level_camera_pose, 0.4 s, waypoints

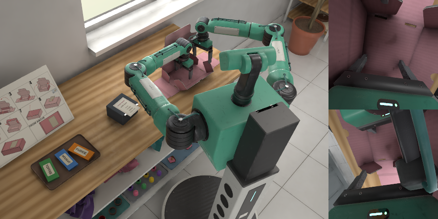R 283 1208 1519, 12 99 -10, -70 15 70, 103. L 178 1277 1459, 10 99 11, 73 0 -68, 94. Base. Camera 1293, 4 74 67, 100 -5 0
R571802630512599490430515570103 L544819615510599511573500432094 B500500500

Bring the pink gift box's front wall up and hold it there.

R568805633513598488430518570081 L544823615510599510573500432094
